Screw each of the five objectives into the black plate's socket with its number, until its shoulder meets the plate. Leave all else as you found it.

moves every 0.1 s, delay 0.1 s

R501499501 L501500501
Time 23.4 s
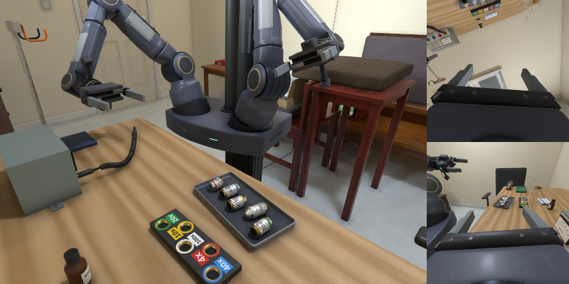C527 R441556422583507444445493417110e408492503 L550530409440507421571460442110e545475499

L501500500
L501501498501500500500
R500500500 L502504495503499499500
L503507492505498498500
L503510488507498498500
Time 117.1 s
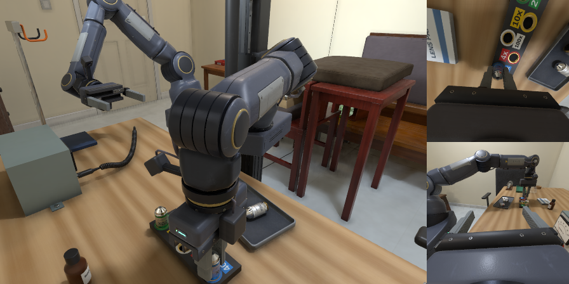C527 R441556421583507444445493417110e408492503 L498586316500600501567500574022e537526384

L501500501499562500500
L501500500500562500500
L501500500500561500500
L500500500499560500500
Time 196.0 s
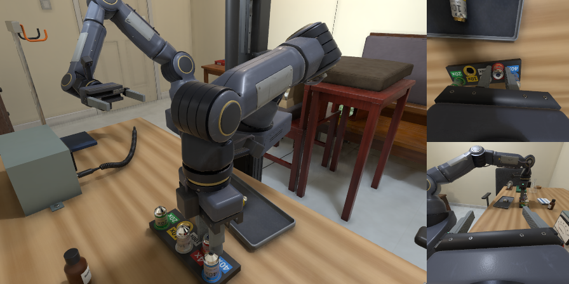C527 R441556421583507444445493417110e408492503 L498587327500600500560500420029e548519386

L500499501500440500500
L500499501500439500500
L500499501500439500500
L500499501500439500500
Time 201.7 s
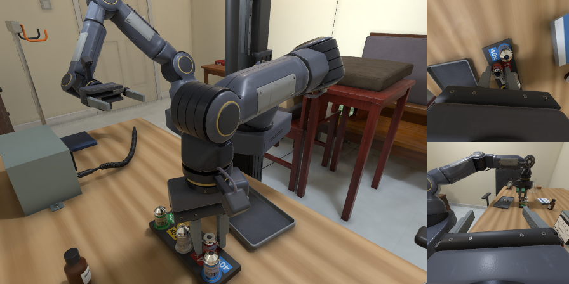C527 R441556421583507444445493417110e408492503 L498587327500600500409500459029e551525384

L500498501500439501500
L500499501500439500500
L500499501500438500500
L500499501500439500500
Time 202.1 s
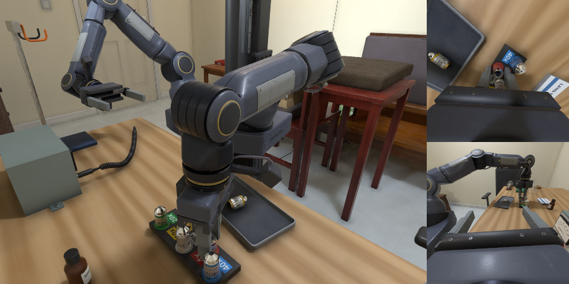C527 R441556421583507444445493417110e408492503 L497587327500600500474500403029e550523385

L501499501500438500500
L500499501500439500500
L500499501500440500500e494492504
L500499501500438500500
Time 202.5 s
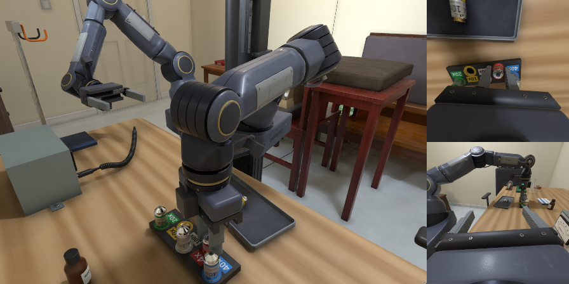C527 R441556421583507444445493417110e408492503 L497587327500600500560500420029e549520386

L500498501500440500500
L501499501500439500500
L501499501500438500500
L500499501500438500500
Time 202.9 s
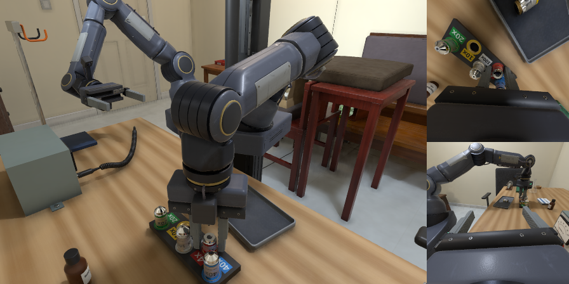C527 R441556421583507444445493417110e408492503 L498587327500600501600500497029e547517387

L500499501500440500500
L500499501500438500500
L500499501500439500500
L500499501500439500500
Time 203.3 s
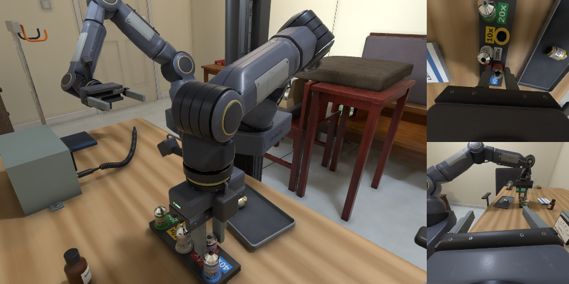C527 R441556421583507444445493417110e408492503 L497587327500600500564500577029e545514388

L501499501500440500500
L500499501500439500500
L500498501500439500500
L500498500500443500490
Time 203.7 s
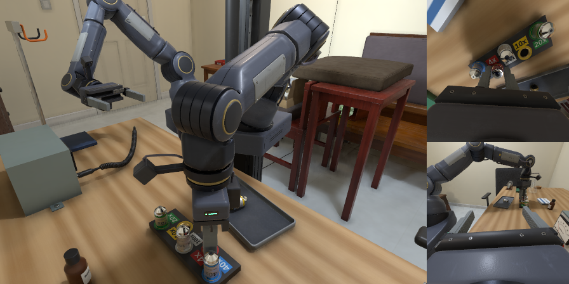C527 R441556421583507444445493417110e408492503 L497587327500600500480500598029e542512390

L500499501500465500500
L501500501500485500500
hold
hold
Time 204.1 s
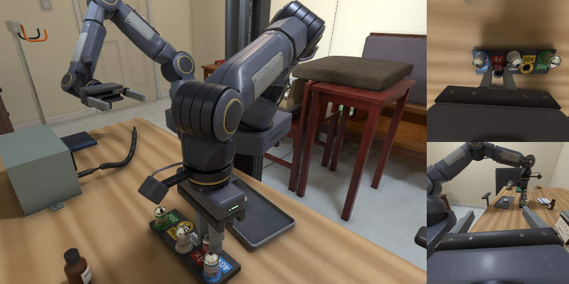C527 R441556421583507444445493417110e408492503 L498587327500600500441500581023e541510391

hold
L500499501500505500496
L500499501500525500500
L500499501500548500500
L500499501500559500500
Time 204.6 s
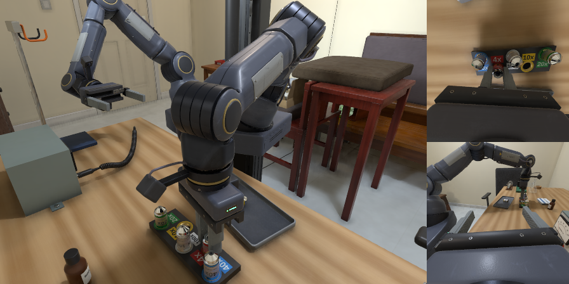C527 R441556421583507444445493417110e408492503 L498587327500600500453500588022e541511390

L500499501500560500500
L500499501500562500500
L500499501500562500500
L500499501500561500500
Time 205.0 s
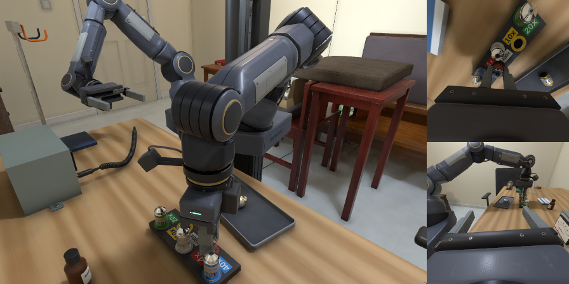C527 R441556421583507444445493417110e408492503 L498587327500600500539500592022e544514389

L500499501500562500500
L500499501500562500500
L500499501499562500500
L500499501499561500500
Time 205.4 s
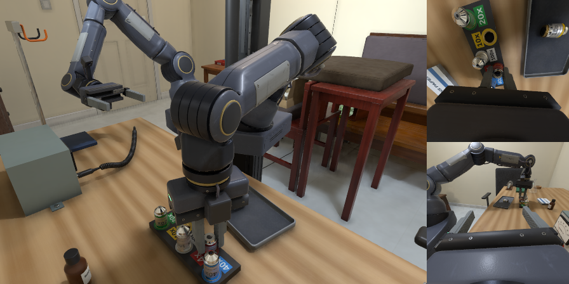C527 R441556421583507444445493417110e408492503 L498587327500600501596500528022e546516387

L500499501500560500500
L500499501500562500500
L500499501500562500500
L500499501500561500500
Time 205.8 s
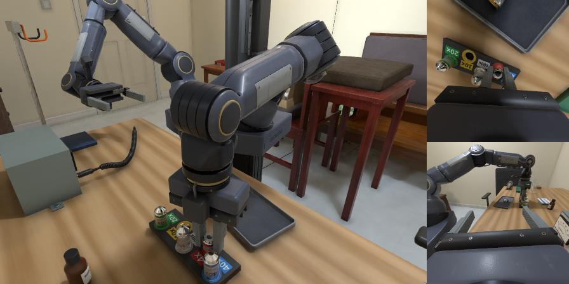C527 R441556421583507444445493417110e408492503 L498587327500600500582500442022e548519386

L500499501500561500500
L500499501500561500500
L500499501500561500500
L500499501500562500500
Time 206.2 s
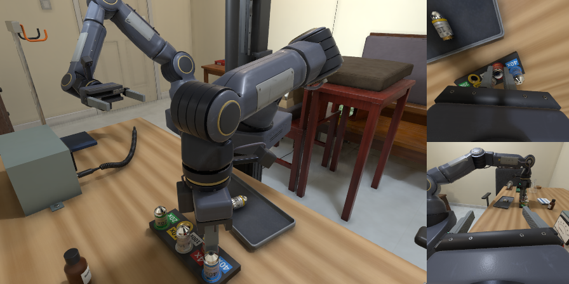C527 R441556421583507444445493417110e408492503 L498587327500600500506500400022e550522385

L500499501500561500500
L500499501500562500500
L500499501500562500500
L500499501500562500500
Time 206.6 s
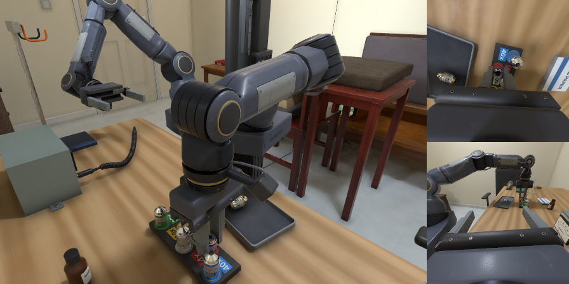C527 R441556421583507444445493417110e408492503 L498587327500600500426500433022e551524384

L500499501500562500500
L500499501500562500500
L500499501500556500510
L500499501500536500507
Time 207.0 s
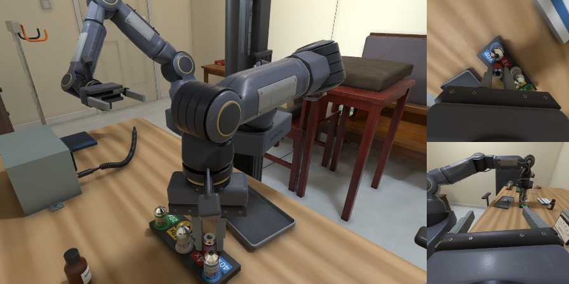C527 R441556421583507444445493417110e408492503 L498587327500600500401500516022e552527384

L500499501500515500500
hold
hold
hold
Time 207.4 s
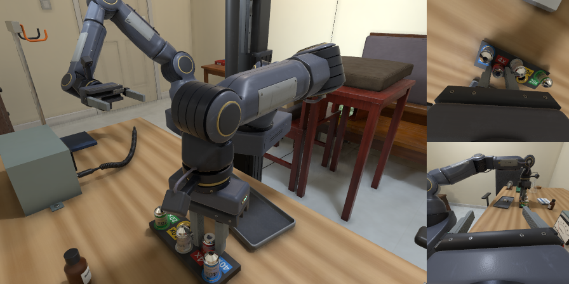C527 R441556421583507444445493417110e408492503 L497587327500600500412500548029e552528384

hold
hold
L501499501500475500500
L501499501500450500500
L500499501499438500500
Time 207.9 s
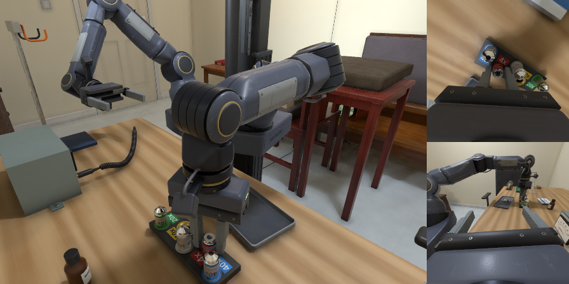C527 R441556421583507444445493417110e408492503 L498587327500600500403500525029e552527384

L500499502500439500500
L500499501500439500500e495492503
L500499500500438500500
L500498501500438500500
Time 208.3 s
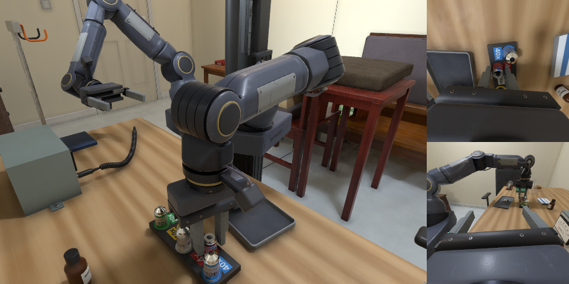C527 R441556421583507444445493417110e408492503 L498587327500600500420500440029e551524384

L501499501500440500500
L501499501499439500500
L500499501499440500500
L500499501500439500500
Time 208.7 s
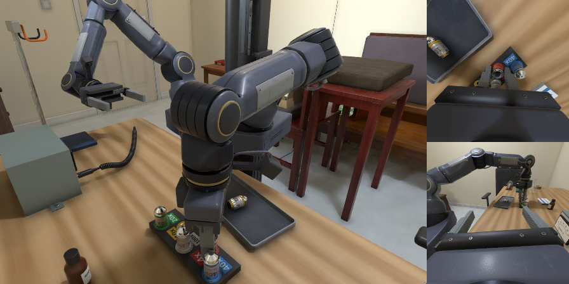C527 R441556421583507444445493417110e408492503 L498587327501600500496500400029e549522385

L500499501500438501500
L500499501500438501500
L500499501500439500500
L500498501500439500500
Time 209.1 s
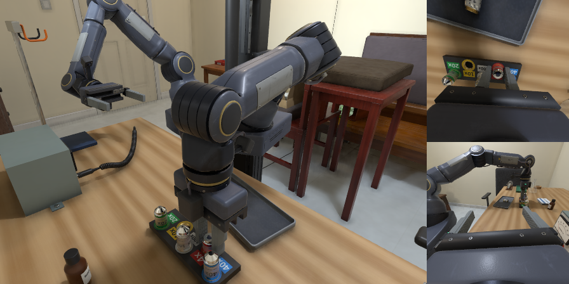C527 R441556421583507444445493417110e408492503 L497587327500600500576500435029e548519386

L500498501500439500500
L501499501500439500500
L500500501500438500500
L500499501500440500500
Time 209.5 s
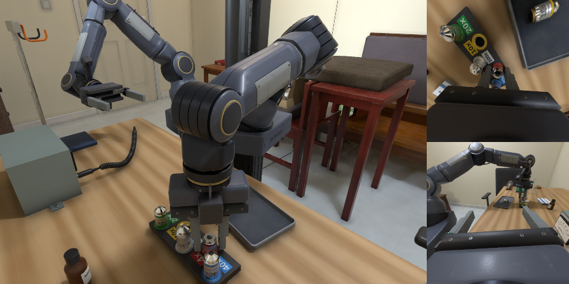C527 R441556421583507444445493417110e408492503 L498587327500600500598500520029e546517387

L501498501500440500500
L501499501500438500500
L500499501500439500500
L500499501500440500500
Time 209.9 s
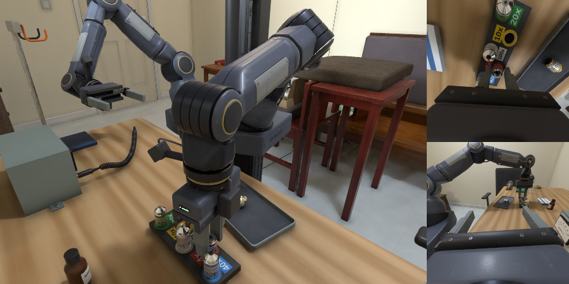C527 R441556421583507444445493417110e408492503 L498587327500600500547500588029e544514389

L500499501500438500500
L500499501500438500500
L500499501500442500490
L500498501500463500500
